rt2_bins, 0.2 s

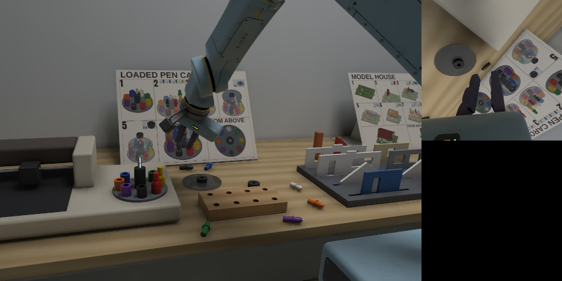R 558 379 123, 45 22 -86, 45 78 44, 21. Camera -221 527 358, 92 -27 -29, -27 -96 4

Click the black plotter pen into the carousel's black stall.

0 151 117 121 150 157 76 179
